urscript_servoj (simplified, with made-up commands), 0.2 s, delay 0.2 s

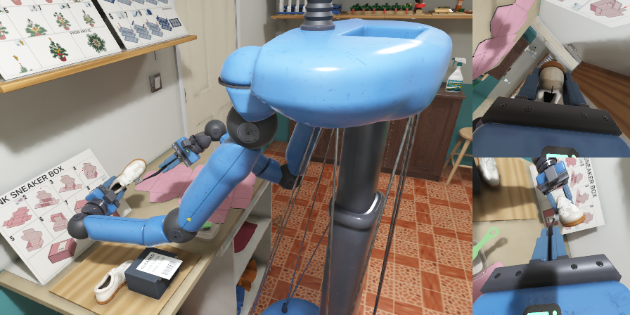R joints -33 9 123 10 -75 106, 511 111 256, 60 60 -54, 65 4 76, 9. L joints 24 27 62 91 -89 -147, 646 222 198, 42 -91 2, 50 25 83, 45. Torso joints 677. Base. Camera -282 793 807, 51 -73 -46, -83 -56 -3
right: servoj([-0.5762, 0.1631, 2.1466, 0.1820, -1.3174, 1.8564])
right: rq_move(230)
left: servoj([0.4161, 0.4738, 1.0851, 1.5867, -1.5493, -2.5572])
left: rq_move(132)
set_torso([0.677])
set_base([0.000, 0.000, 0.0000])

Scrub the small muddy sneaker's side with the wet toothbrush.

right: servoj([-0.5498, 0.1411, 2.2966, 0.1982, -1.4363, 1.8632])
right: rq_move(255)
left: servoj([0.4166, 0.4725, 1.0893, 1.5834, -1.5498, -2.5572])
left: rq_move(159)
set_base([0.000, 0.000, 0.0004])
